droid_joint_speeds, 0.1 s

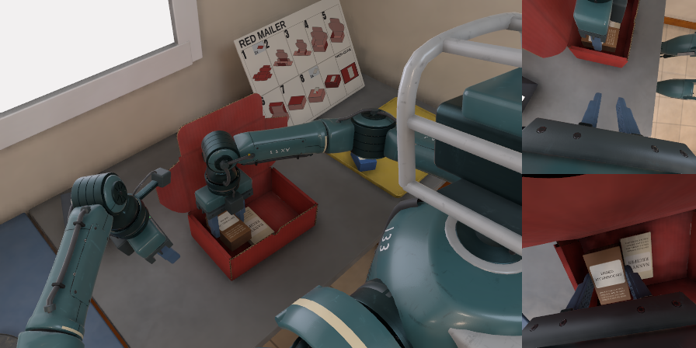R joints 81 -4 -83 64 -101 93 -113, 483 83 67, -1 -1 -100, 1 -100 1, 54. L joints 87 66 -79 107 108 -84 -48, 432 245 162, 0 -38 -93, -100 0 0, 28. Torso joints 296. Base. Camera -74 416 836, 57 -44 -69, -61 -79 -1

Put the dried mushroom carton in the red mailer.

[-0.10, -0.01, -0.08, -0.05, -0.07, -0.12, -0.02, 0.58, 0.00, 0.00, 0.00, 0.00, 0.00, 0.00, 0.00, 0.75, 0.000, 0.000, 0.000, 0.00]
